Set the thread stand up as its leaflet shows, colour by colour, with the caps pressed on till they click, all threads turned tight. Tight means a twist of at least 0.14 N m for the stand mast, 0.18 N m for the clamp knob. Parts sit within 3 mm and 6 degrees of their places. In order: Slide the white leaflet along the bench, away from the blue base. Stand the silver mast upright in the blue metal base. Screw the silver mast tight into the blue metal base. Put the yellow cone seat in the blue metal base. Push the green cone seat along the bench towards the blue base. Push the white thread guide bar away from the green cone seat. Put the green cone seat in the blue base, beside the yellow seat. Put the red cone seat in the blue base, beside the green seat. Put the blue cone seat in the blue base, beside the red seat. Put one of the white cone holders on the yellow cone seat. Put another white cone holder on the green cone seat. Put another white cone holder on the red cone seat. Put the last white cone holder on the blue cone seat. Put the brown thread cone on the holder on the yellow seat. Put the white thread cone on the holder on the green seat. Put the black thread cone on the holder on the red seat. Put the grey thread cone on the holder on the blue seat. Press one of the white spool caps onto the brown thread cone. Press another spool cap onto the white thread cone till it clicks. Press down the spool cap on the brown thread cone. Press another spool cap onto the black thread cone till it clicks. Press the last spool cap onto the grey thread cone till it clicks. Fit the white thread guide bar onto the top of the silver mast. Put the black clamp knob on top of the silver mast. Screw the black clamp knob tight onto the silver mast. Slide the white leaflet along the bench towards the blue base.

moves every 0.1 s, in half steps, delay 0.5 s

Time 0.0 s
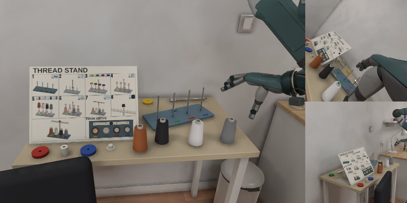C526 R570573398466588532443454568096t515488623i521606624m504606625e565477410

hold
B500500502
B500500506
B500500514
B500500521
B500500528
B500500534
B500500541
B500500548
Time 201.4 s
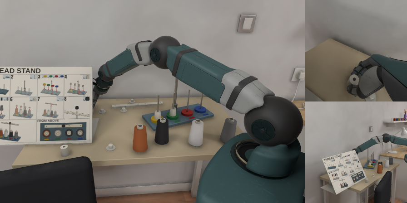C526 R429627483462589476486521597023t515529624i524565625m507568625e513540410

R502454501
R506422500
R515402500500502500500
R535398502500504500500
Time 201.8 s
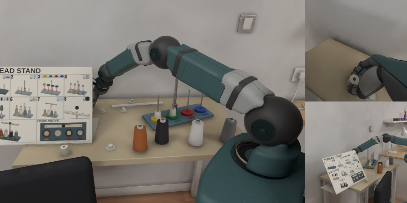C526 R429627483462589476486521597022t515529624i524565625m507567625e513540410

R560408503500506500500
R584426504500510500500
R599440502498512499500
R608450501499512498500
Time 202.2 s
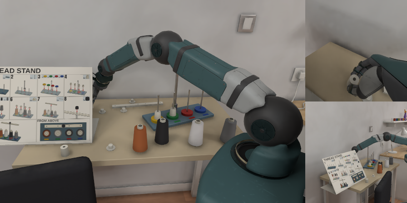C526 R430616483462589476487520597022t515529624i524565625m507567625e516531409

R610452501499512498500
R612452502500514500500
R613452500500516500500
R611452497498516499500
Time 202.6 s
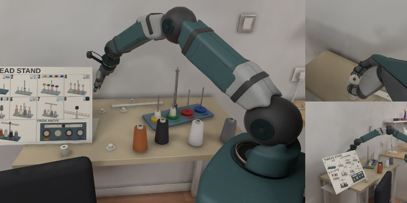C526 R444599484460589478492520598022t515529624i524565625m507567625e526513404

R611452497499516498500
R611454497499516498500
R612454495499516498500
R612454494499516498500
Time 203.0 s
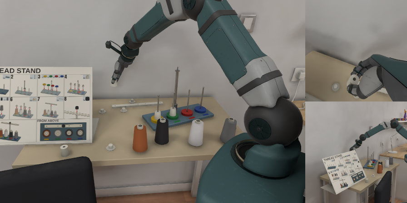C526 R466589484458589482502520598022t515529624i524565625m507567625e539499398

R614452494500518500500
R615454492500520500500
R613454492498520499500
R614456490499520498500
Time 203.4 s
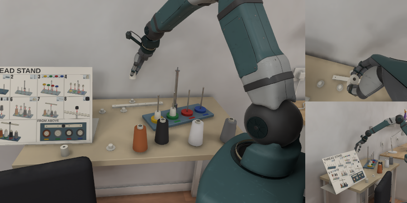C526 R488579483457589487513521597022t515529624i524565625m507567625e551489390

R615462490501520498500
R614484488500520500500
R608514488498520499500
R592554492498518499500
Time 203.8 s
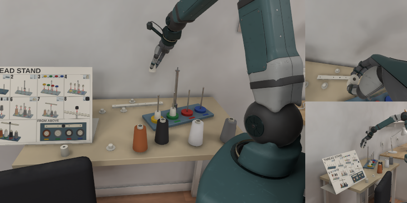C526 R511569481455589493526521594022t515529624i524565625m507567625e561483380

R575582493500516500500
R556592494500512500500
R538582497
R523564499501504498500
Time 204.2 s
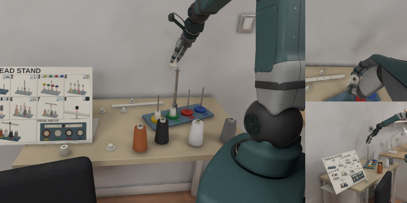C526 R533564478455589499539520590022t515529624i524565625m507567625e567480371

R513546500500502500500
R506524500
hold
hold
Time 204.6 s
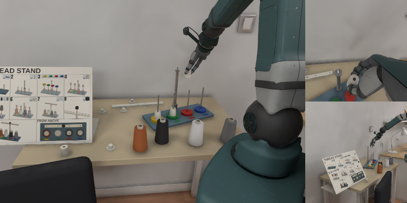C526 R546580477455589504548521585022t515529624i524565625m507567625e568481376

hold
hold
R498504499501494496500
R499508498500488492500
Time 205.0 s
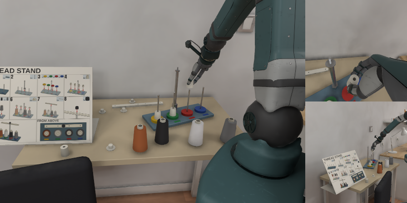C526 R548588477455589504549521585022t515529624i524565625m507567625e568482379

R499510498500486492500
R499510498502490494500
R498516499
R498524499
R500538500500498500500
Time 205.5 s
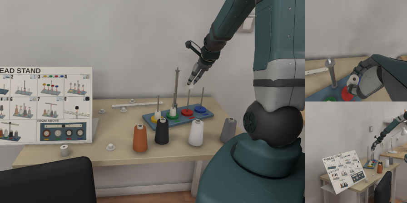C526 R548588477457590503547520586022t515529624i524565625m507567625e568482380

R500552500501496498500
R498562499509488492500
R498568499514478487500
R499568498519476485500
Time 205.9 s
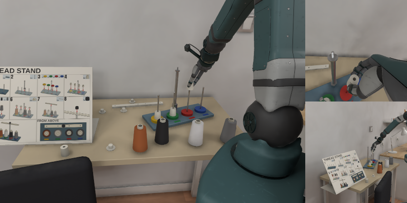C526 R548591476460591502543517589022t515529624i524565625m507567625e568483382

R499566498519478487500
R499560498513486491500i499496499
R499550498506494495500
R501536498
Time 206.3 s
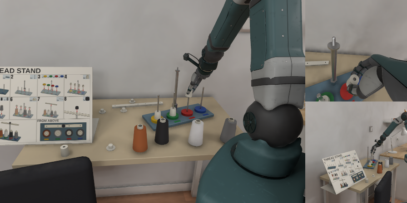C526 R548602476463593502538513592022t515529624i524565625m507567625e566486389

R500524500
R500512500
hold
hold
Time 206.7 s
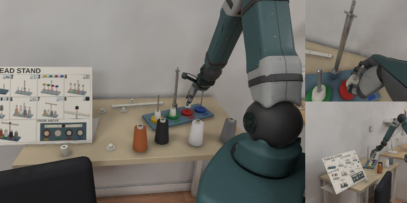C526 R548615476470595508526500597021t515529624i524565625m507566624e565492399

Rt500503500
Rt500501500i500499500m500499500
Rt500499500i500501500m500501500
Rt500497500i500503500m500504500
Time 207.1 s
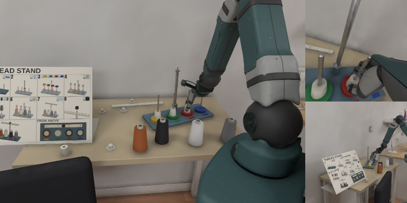C526 R548619476470595508526500597021t515529623i524565625m507566624e565493401

Rt500497500i500503500
hold
Rt500497500i500503500
hold
Rt500497500i500502500m500501500
Rm500501501
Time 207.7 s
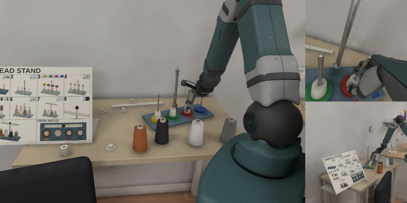C526 R548619476470595508526500597027t515527624i524568625m507569624e565493401

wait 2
R500480500
R498456499
R498424499
R494402498500498500500
R490388497500496500500
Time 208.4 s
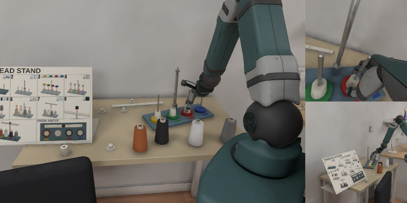C526 R548619476470595508526500597033t515523624i524571625m507571625e565493401

R483386493501494498500t500496501i500504501m500503500
R472392481501492498500
R457402469499486498500i500503500m500503500
R438426457499480498500
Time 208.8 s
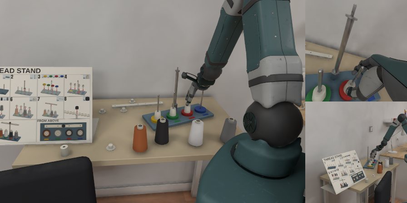C526 R547606476470595508526500597033t515523624i524571625m507571625e566487390

R422452448499474496500
R409486442500470494500
R401512440500466494500
R397528438500464494500
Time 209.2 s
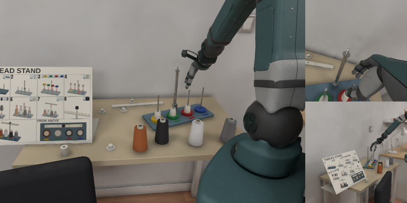C526 R542584472471595506520500598040t515519625i524574626m507574625e567480372

R395530438502462492500
R396530436502460492500
R396530436502462492500
R397530438502462494500
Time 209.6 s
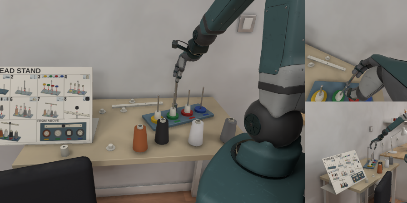C526 R526579461474597501499499600041t515519625i524575625m507575625e567479364

R397530438502462492500
R395530438504460493500
R393530437504460493500
R393530437504462493500
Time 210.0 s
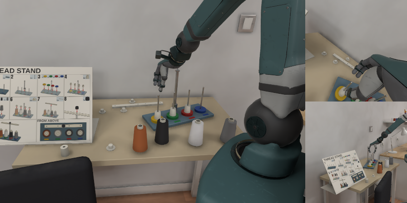C526 R506585449480598496472498596041t515519625i524575625m507575625e563479365

R393530437504462495500
R394532435506462495500
R394532435506464495500
R393530437506466495500
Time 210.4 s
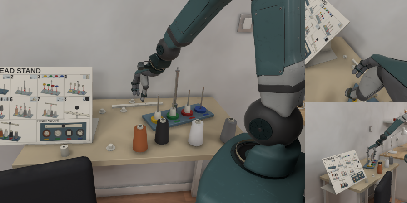C526 R487590437487599494447498585041t515519625i524575625m507575625e556481369

R393530437506468495500
R395532438506468495500
R395532438505470497500
R395532440505472497500
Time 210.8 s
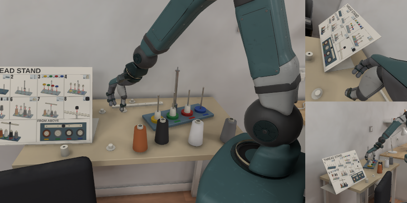C526 R467596425494600495427499568041t515519625i524575625m507575625e545484372

R399534441502476499500
R415542450502480499500
R436548462502486501500
R461548476502492501500
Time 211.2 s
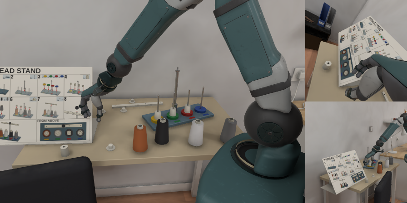C526 R446602414498600498414500550041t515519625i524575625m507575625e532490373

R481540488
R493524496
hold
hold
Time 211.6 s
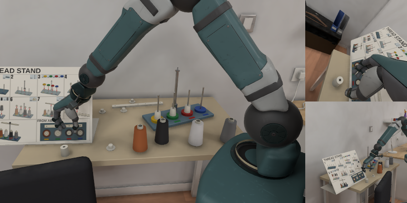C526 R429609404500600500407500537041t515519625i524575625m507575625e519499373

R502500499500500500500
hold
hold
hold
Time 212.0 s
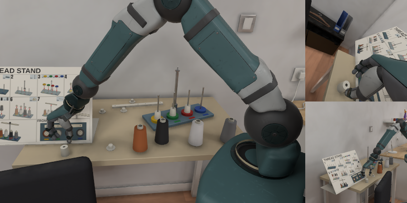C526 R427615403500600500407500536041t515519625i524575625m507575625e515502373

R499516502
R499534502
R499544502
R500542500t500507500i500495500m500495500
R502534501
R500524500t500507500i500495500m500495500
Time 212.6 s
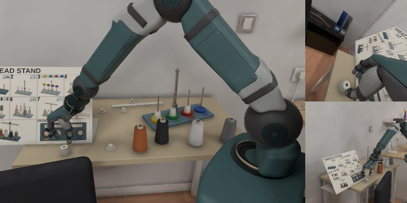C526 R427616403500600500407500536041t515519625i524575625m507575625e515502373

R500514500t500506500i500495500m500495500
Rt500506500i500495500m500495500
Rt500505500i500495500m500495500
Ri500495500m500494500
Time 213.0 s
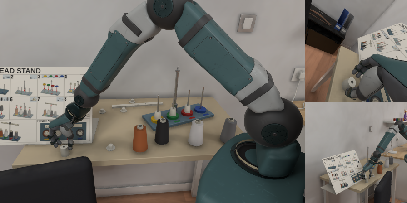C526 R427624403500600500407500536033t515524625i524571625m507571625e511507375

Rt500503499i500499500m500498499
Rt501508497i499498499m500498498
Rt501511497i499498499m500497498
Ri499497499
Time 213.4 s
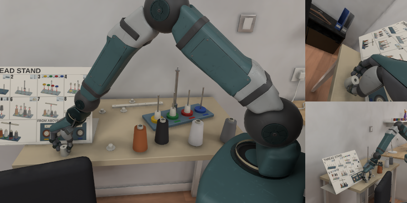C526 R427626403500600500407500536022t515529625i524566626m507566626e510508375

R502496501t500508498i499495499
R506478502
R517460505500502500500
R544452515500506500500
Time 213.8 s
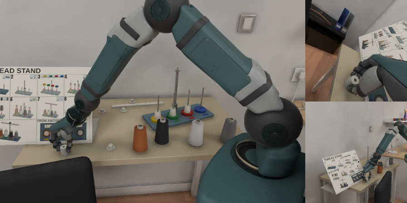C526 R427626403500600500407500536020t515531624i524565626m507566625e510508375

R574454524500510500500
R595460532500512500500
R606468537500516500500
R610472543501518498500
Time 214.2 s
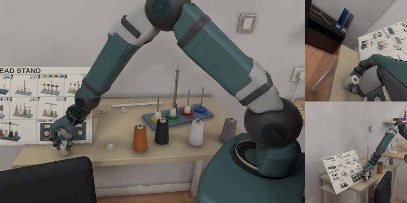C526 R428622403500600500407500536020t515531624i524565626m507566625e513505375

R612474545501520498500
R611472547501520498500
R611474549501522498500
R609472553501524498500
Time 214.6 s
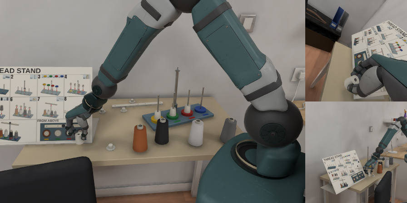C526 R446614409499600500410499544020t515531624i524565626m507566625e525495374

R609474555499526498500
R608472557499528498500
R607472561501528498500
R609472563501530498500
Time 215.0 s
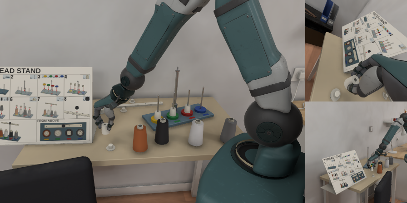C526 R468608418499600500417499556020t515531624i524565626m507566625e539487374

R608472565501530498500
R608472565501530498500
R607472567501532498500
R607472569501532498500
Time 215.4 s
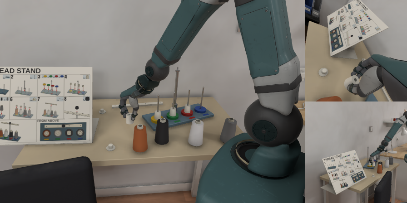C526 R489603428500600500430500571020t515531624i524565626m507566625e552482371

R604472572501532498500
R603470574501530498500
R603470576501530498500
R603470576501530498500
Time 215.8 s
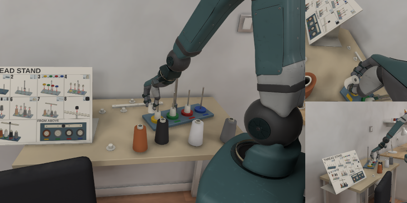C526 R510597440500600500446500584020t515531624i524565626m507566625e561480368

R600472577502528499500
R600472579502526499500
R597472581501526498500
R595472582500524500500
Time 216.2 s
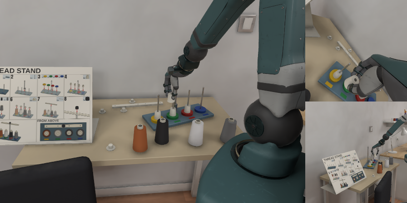C526 R529591454500600499466500594020t515531624i524565626m507566625e565479367

R589474579500522500500
R578488569501518498500
R563504556501512498500
R541520537502508499500
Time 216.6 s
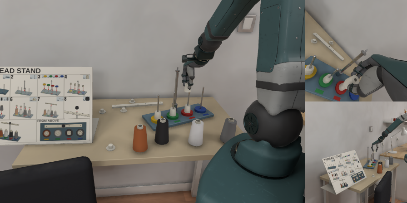C526 R548585469500600500484500599020t515531624i524565626m507566625e568480372

R523528519
R509522505
hold
hold
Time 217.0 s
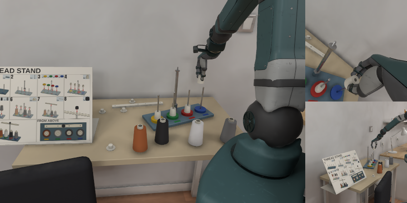C526 R562583483500600499497501600020t515531624i524565626m507566625e570482380

hold
hold
R501506498503504503500
R501512496505508506500
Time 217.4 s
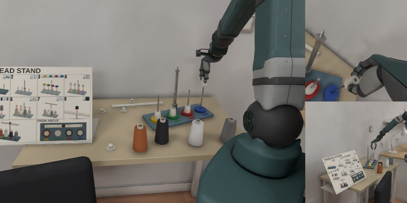C526 R565587485500600500498500600020t515531624i524565626m507566625e571484384

R501518496
R501520498
R500532500
R502542501501502502500
R502554501500510508500
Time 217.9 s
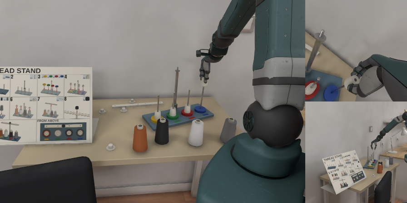C526 R565588485499600502500498600020t515531624i524565626m507566625e571484384

R502556499500520515500
R504556499501530523500
R505552497502538528500
R505550497504538528500
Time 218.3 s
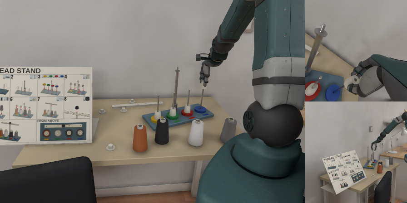C526 R565593485498600502502498600020t515531624i524565626m507566625e571485388

R505550497505532524500
R502550499505522518500
R502546499503512511500
R501536498501506504500
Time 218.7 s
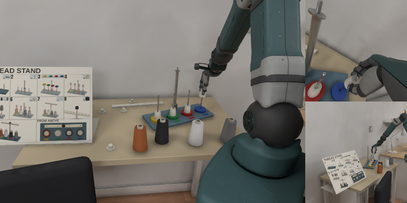C526 R565604485486599504519498598020t515531624i524565626m507566625e571489395

R501526498
hold
R500504500
hold
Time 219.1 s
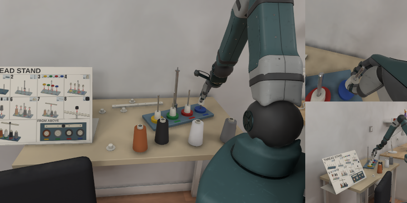C526 R566614485472595511538500592020t515531624i524565626m507566625e572493401

hold
Rt501504499i500497499m500498499
Rt499500500i500501500m500499500
Rt500498500i500502500m500502500
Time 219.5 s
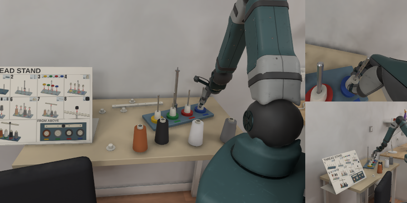C526 R566619485472595512539500592020t515531624i524565626m507566625e572495404

Rt500496500i500504500m500505500
Rt500493500i500506500m500507500
Ri500504500m500505500
Rm500501500
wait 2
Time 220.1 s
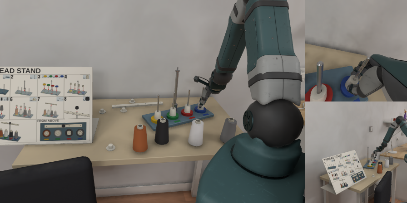C526 R566619485472595512539500592024t515528625i524567626m507568625e572495404

hold
R500498500
R500494500e500494500
R500486500e500486500
R500478500e500478500
R500470500e500470500
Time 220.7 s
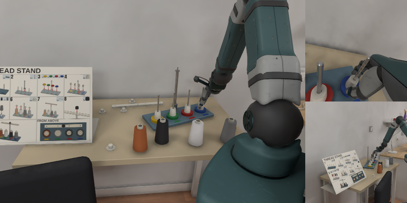C526 R566619485472595512539500592034t515522625i524571626m507571625e572495404

R500462500e499462502
R500456500e499456502
R500452500e501452498
R500446500e500450492
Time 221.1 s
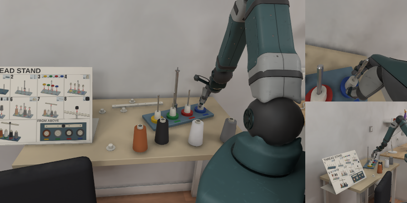C526 R566616485472595512539500592034t515522625i524571626m507571625e572493404

R500446500e500452492
R500452500e499456496
R500458500e500458500
R500458500e499458502
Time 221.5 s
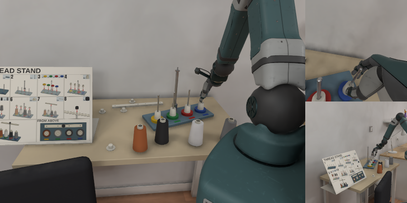C526 R566607485472595512539500592034t515522625i524571626m507571625e572484403

R500456500e499456502
R500460500e499458504
R500458500e499456502
R500456500e500456500
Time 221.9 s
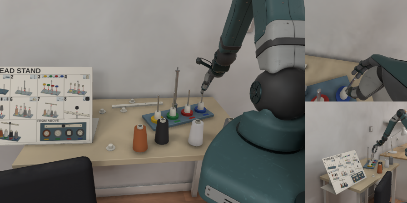C526 R566597485472595512539500592034t515522625i524571626m507571625e572474402

R500454500e501454498
R498458499e500458500
R500458500e500458500
R500460500e499458502
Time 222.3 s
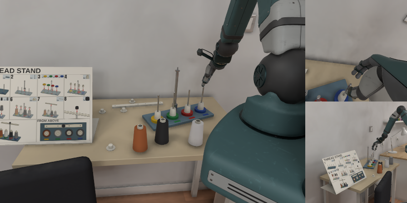C526 R566588485472595512539500592034t515522625i524571626m507571625e572465403

R500456500e500456500
R500456500e500456500
R500456500e500456500
R500456500e500456500
